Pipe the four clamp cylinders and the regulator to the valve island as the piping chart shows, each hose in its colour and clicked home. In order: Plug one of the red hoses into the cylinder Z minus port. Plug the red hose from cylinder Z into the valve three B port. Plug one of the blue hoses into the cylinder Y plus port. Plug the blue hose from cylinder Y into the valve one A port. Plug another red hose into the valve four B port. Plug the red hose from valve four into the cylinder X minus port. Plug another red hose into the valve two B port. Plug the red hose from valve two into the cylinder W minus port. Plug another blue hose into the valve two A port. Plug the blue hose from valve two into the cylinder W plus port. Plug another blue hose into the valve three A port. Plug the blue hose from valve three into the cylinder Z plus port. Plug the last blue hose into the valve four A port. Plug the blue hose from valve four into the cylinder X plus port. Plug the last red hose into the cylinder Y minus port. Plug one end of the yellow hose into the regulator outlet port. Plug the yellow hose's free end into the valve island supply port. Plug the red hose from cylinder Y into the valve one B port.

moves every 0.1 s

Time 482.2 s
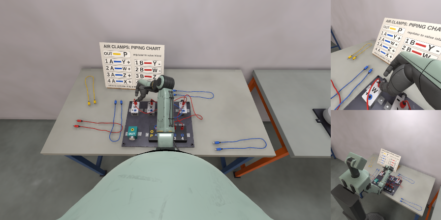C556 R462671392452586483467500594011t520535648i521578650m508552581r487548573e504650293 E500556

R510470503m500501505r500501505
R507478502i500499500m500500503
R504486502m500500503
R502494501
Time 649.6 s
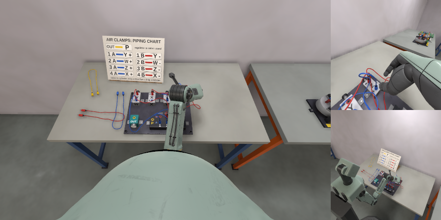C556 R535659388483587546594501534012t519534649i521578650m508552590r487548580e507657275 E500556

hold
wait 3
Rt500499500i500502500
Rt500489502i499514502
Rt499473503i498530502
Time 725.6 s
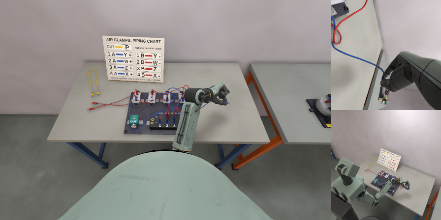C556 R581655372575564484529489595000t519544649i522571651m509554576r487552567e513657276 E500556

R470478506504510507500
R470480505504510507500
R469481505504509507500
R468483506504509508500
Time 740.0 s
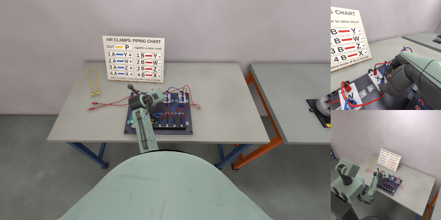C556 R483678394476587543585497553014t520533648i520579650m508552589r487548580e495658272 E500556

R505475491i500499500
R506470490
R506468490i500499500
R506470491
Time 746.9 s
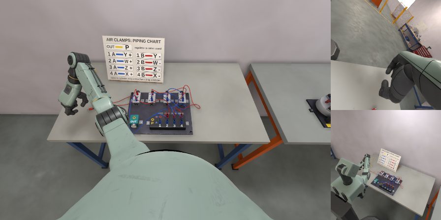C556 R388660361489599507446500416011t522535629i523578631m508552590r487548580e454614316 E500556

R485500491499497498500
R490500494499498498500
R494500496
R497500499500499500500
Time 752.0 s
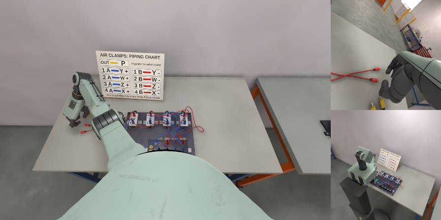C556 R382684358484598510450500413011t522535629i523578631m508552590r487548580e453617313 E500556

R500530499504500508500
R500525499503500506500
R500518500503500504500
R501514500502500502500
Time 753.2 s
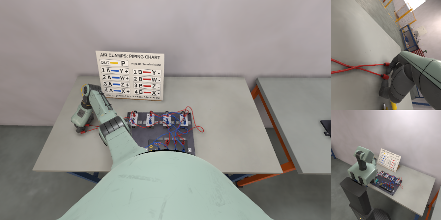C556 R381699358472595516451500413011t522535629i523578631m508552590r487548580e457623310 E500556

R500502500
hold
hold
Rt500503500i500497500
Rt500505500i500495500
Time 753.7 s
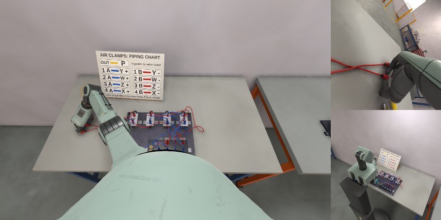C556 R381699358472595516451500413010t522535629i524577630m508552589r487548580e457623310 E500556

hold
Ri500495500
Ri500496500
Rt500501500i500496500
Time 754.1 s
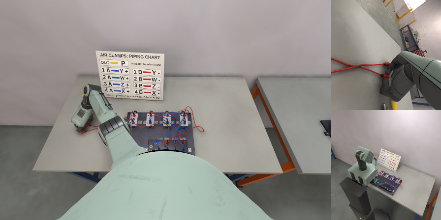C556 R381699358472595516451500413003t522540629i524572630m508552589r487548580e457623310 E500556

Rt500497500i500500501
Rt501501499i501498499m500500499r500500498
Rt501505497i501494497m500500496r500500496
Rt501511495i502490495
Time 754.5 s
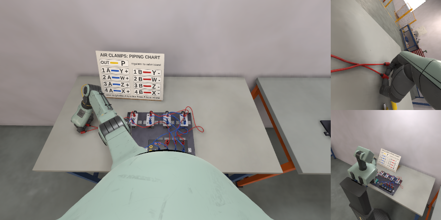C556 R381700358472595516451500413003t522539628i525570630m508552589r487548579e457623310 E500556

Rt501509496i501491496m500500496r500500496
Rm500500496r500500497
R500498500t500507498i501493497m500500496r500500497
R500495500t500503499i501496498m500500496r500501497
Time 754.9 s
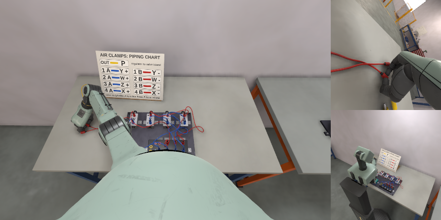C556 R381699358472595516451500413000t523541627i524569630m508552583r487548574e457623310 E500556

R500489500t500502500i501496499m500500496r500501497
R500483500m500500496r500501497
R500482500t500503499i501495498m500500497r500501497
R500487500t500505499m500501497r500501497
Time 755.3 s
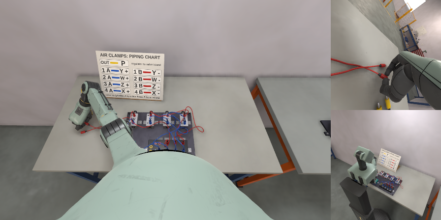C556 R381694358472595517451501413000t523541628i525568630m508552578r487550570e458625308 E500556

R500493500t500504499r500501498
Rm500501498r500502499
hold
hold
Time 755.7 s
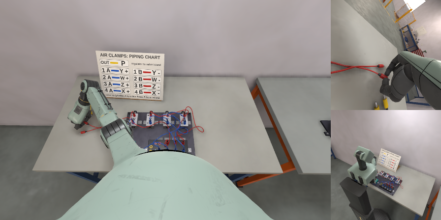C556 R382691358472595516451500413001t523541628i525568631m508554576r486552568e458625308 E500556

R500495500
R500489500
R501482499500501501500
R502476499500504502500
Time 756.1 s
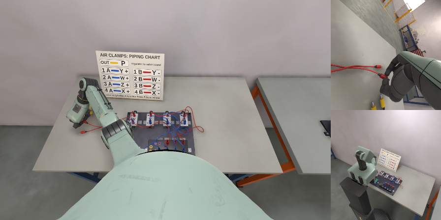C556 R382687358472594517450500413001t523541628i525568631m508554575r486552568e459627307 E500556

R504471499501507503500t500504498i500495497
R505468499501509503500t501505498i501494497
R505466499501512504500t500506497i501493496
R506466498501514505500t501508497i502492496
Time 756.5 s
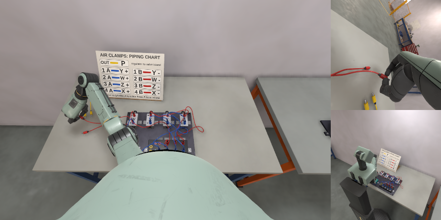C556 R383672358470592523438499421001t523541628i525568630m508554575r486552568e464634302 E500556

R507466497501515506500t501509496i502491495
R507465497502517506500t501510496i502490494
R507464497503519506500i502489494
R507462497504521506500
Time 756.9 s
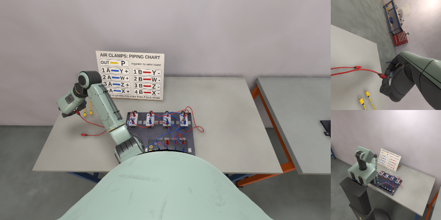C556 R386659357469589532422495437000t523542628i525568631m508554575r486552568e469642295 E500556

R508459497505522507500
R508456497506523507500
R508455496507524506500
R508454496508525505500
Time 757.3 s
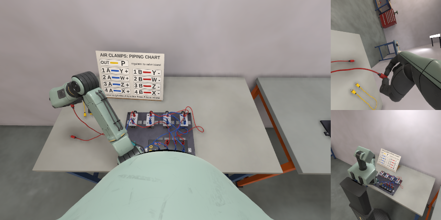C556 R391637356475582552405490471000t523542629i526568631m508554575r486552568e471647288 E500556

R507454496508525504500
R506454497508525504500
R506455498509525503500
R506457498509524501500
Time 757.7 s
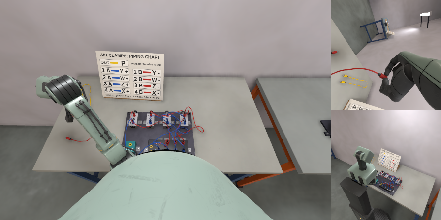C556 R395616356493574567401485507000t523542629i526568631m508554575r486552568e464646284 E500556

R505458498508523500500
R504459498508523500500
R504459498509523500500
R504460498509523499500
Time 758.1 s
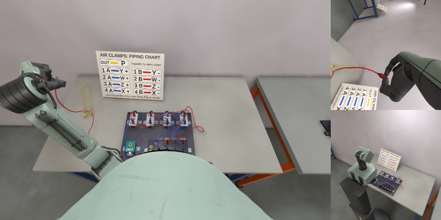C556 R398600355514567573408481535000t523542629i526568631m508554575r486552568e450639282 E500556

R504458499508524498500
R504456499508524497500
R504456499508523496500
R503457499507520496500
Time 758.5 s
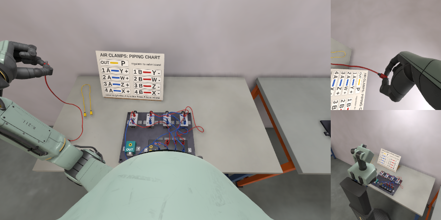C556 R402578355544556570428476565000t523542629i526568631m508554575r486552568e434627279 E500556

R502460500505515496500
R502463501504511497500
R502467501503507498500t501507497i500492495r500500499
R501469500t500504499i499494497
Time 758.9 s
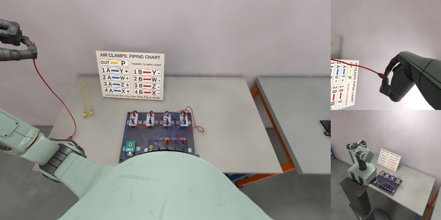C556 R404563354558551564440474575000t523542629i526568631m508554575r486552568e424614280 E500556

R500470500
R500468500
R500466500
R500464500
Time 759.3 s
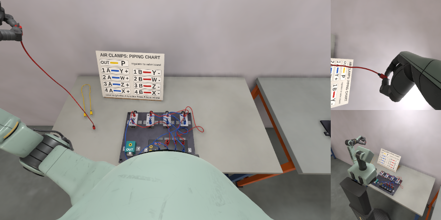C556 R404547354559550563440474576000t523541629i524568631m508554575r486552567e419602283 E500556

R500462500
R501460500
R501459500
R501460500
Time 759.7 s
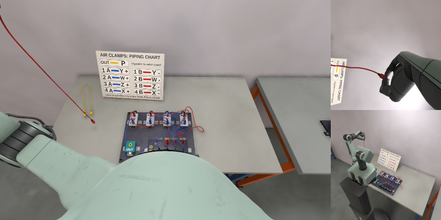C556 R404530354559550563440475576000t523541629i524568631m508554575r486552567e414586285 E500556

R500463500t500505498i501494496
R500470500t500506497i501493495
R500477500t500505498i501494496
R501485500t500504498
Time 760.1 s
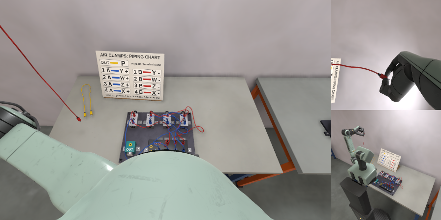C556 R403516354559550563440475576000t523541629i524568631m508554575r486552567e411573286 E500556

R501491500
hold
R500499500
hold
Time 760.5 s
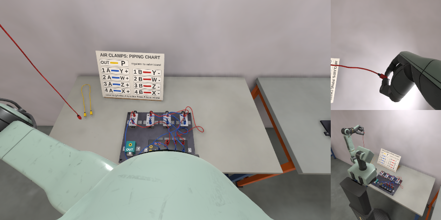C556 R404514354559550563440474576001t523541629i525567631m508554575r486552567e411571286 E500556

hold
hold
hold
hold
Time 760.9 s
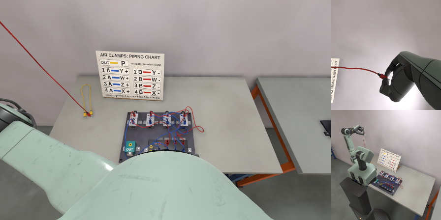C556 R404514354559550563440474576001t523541629i525567631m508554575r486552567e411571286 E500556

hold
hold
hold
hold
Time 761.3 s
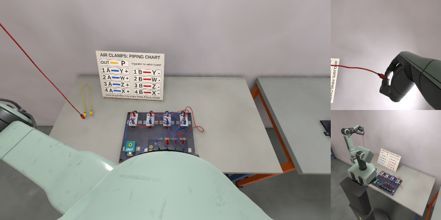C556 R404514354559550563440474576001t523541629i525567631m508554575r486552567e411571286 E500556

hold
hold
hold
hold
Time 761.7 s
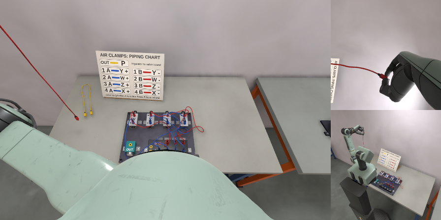C556 R404514354559550563440474576001t523541629i525567631m508554575r486552567e411571286 E500556

hold
hold
hold
hold
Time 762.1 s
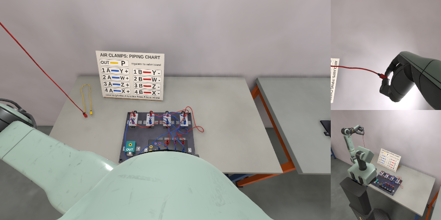C556 R404514354559550563440474576001t523541629i525567631m508554575r486552567e411571286 E500556

hold
hold
hold
hold
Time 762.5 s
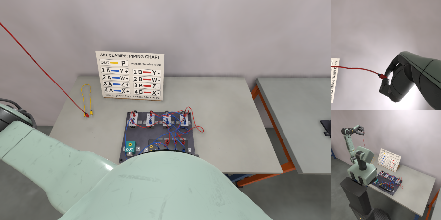C556 R404514354559550563440474576001t523541629i525567631m508554575r486552567e411571286 E500556

hold
hold
hold
hold
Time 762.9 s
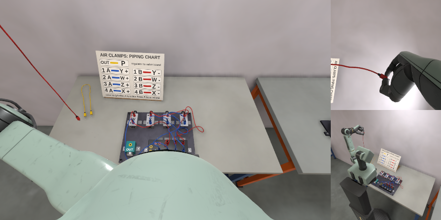C556 R404514354559550563440474576001t523541629i525567631m508554575r486552567e411571286 E500556

hold
hold
hold
hold
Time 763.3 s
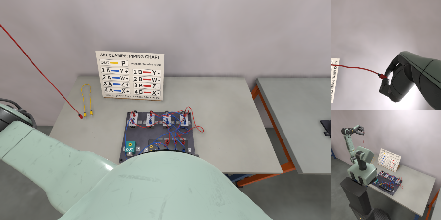C556 R404514354559550563440474576001t523541629i525567631m508554575r486552567e411571286 E500556

hold
hold
hold
hold
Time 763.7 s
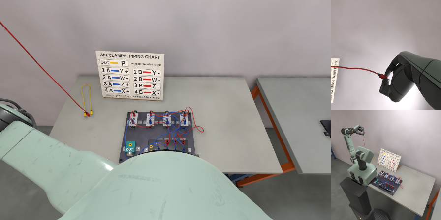C556 R404514354559550563440474576001t523541629i525567631m508554575r486552567e411571286 E500556

hold
hold
hold
hold
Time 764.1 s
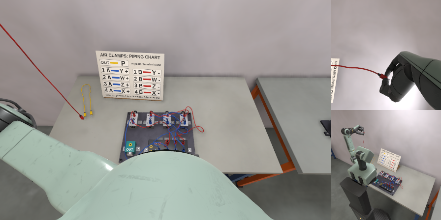C556 R404514354559550563440474576001t523541629i525567631m508554575r486552567e411571286 E500556

Rt499504499
hold
hold
hold
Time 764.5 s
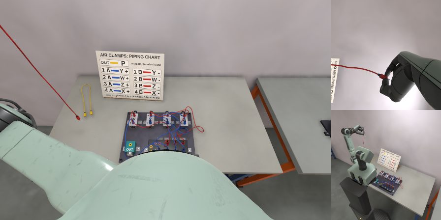C556 R404514354559550563440474576001t522541629i525567631m508554575r486552567e411571286 E500556

hold
hold
hold
hold
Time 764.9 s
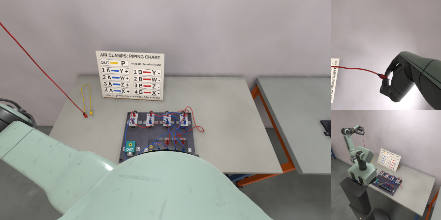C556 R404514354559550563440474576001t522541629i525567631m508554575r486552567e411571286 E500556

hold
hold
hold
hold
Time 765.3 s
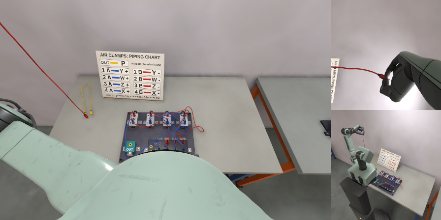C556 R404514354559550563440474576001t522541629i525567631m508554575r486552567e411571286 E500556

hold
hold
hold
hold
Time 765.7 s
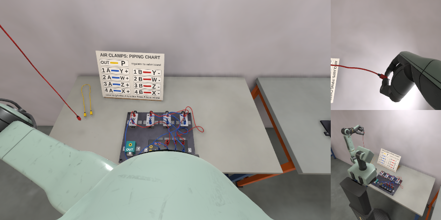C556 R404514354559550563440474576001t522541629i525567631m508554575r486552567e411571286 E500556

hold
hold
hold
hold
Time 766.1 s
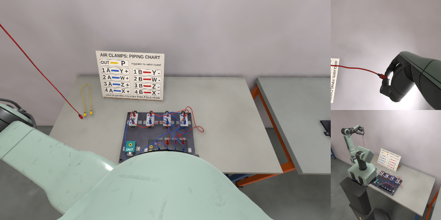C556 R404514354559550563440474576001t522541629i525567631m508554575r486552567e411571286 E500556

hold
hold
hold
hold
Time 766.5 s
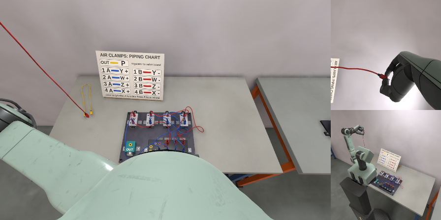C556 R404514354559550563440474576001t522541629i525567631m508554575r486552567e411571286 E500556

hold
hold
hold
hold
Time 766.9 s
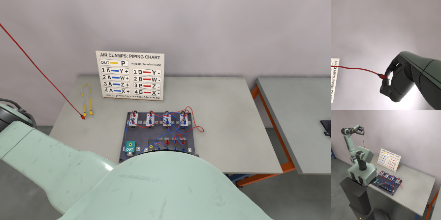C556 R404514354559550563440474576001t522541629i525567631m508554575r486552567e411571286 E500556

hold
hold
hold
hold
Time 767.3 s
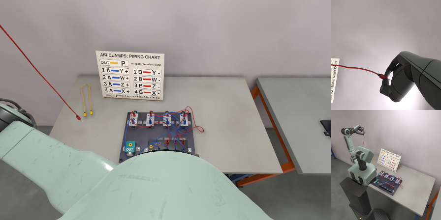C556 R404514354559550563440474576001t522541629i525567631m508554575r486552567e411571286 E500556

hold
hold
hold
R502500499
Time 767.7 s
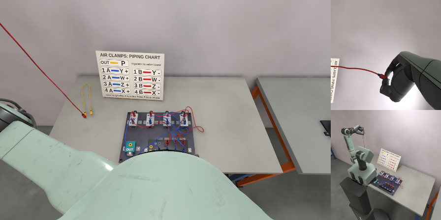C556 R404514354559550563440474576001t522541629i525567631m508554575r486552567e411571286 E500556

R505500499500501500500
R514499498500502500500
R524498496501504500500
R530496495502505499500
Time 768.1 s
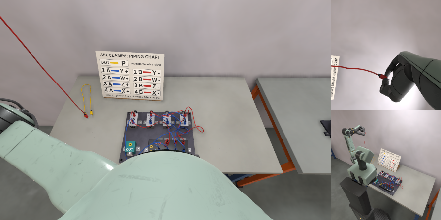C556 R410513353561550562443474578001t522541629i525567631m508554575r486552567e412572287 E500556

R531494494503506498500t500505498
R531492494504507498500t500506498i502493495
R532490494506508497500t500507498i502492495
R535488494507509496500t500508497i502491494
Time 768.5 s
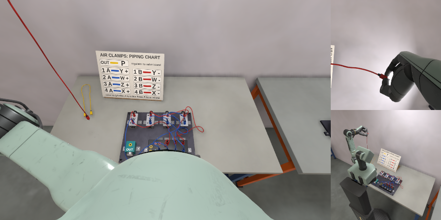C556 R424510351568544559449470581000t522541629i525567631m508554575r486552567e412575288 E500556

R539487494507511495500t500509497i502490494
R544487494506512495500t500510496i502489493
R547488494506513495500
R550489494505514495500
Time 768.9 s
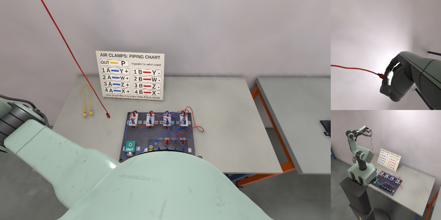C556 R444504348580533550461465585000t523542629i526568631m508554575r486552567e414577291 E500556

R552491494504515496500
R554493495503515497500
R554496496502515498500
R555498496501515499500
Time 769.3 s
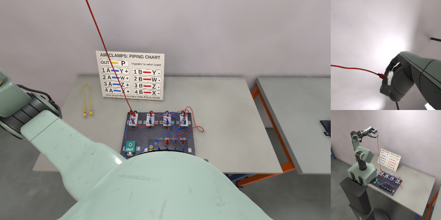C556 R468500344591528532479462590000t523542629i526568631m508554575r486552567e420577300 E500556

R555499496500515499500
R555499497500516499500
R556499497500517500500
R556500498500517500500
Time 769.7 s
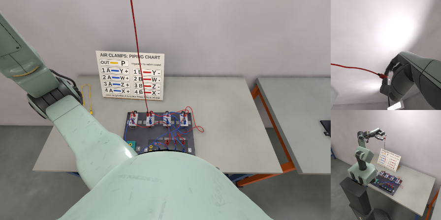C556 R493500342596527510501462592000t523542629i526568631m508554575r486552567e431577314 E500556

R556500498500516500500
R556500498500515500500
R556500497500515500500
R555500496500514499500
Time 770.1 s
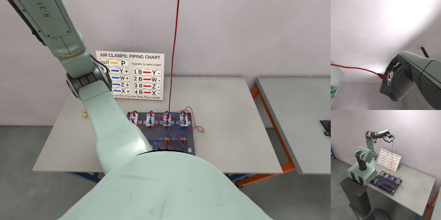C556 R518500340595527486524462589000t523542629i526568631m508554575r486552567e450576330 E500556

R555501496500513499500
R554504496500511500500
R554508496500510501500
R554512495499509500500
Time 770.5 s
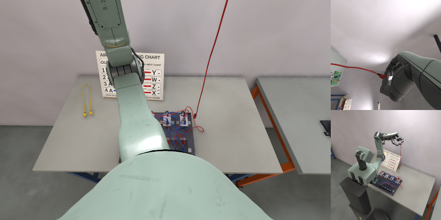C556 R543502337591527468540462584000t523542629i526568631m508554575r486552567e475578341 E500556

R553517494499507500500
R552521495498506501500
R552524494498505501500
R552526494498504502500
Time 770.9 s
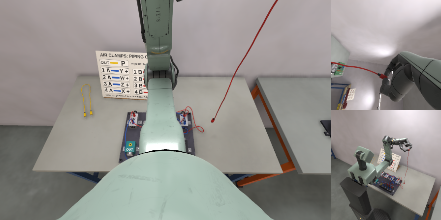C556 R566511334587527458549465580000t523542629i526568631m508554575r486552567e502587343 E500556

R551526493498503502500
R548526493498502501500
R545526493498501501500
R542525494499501502500
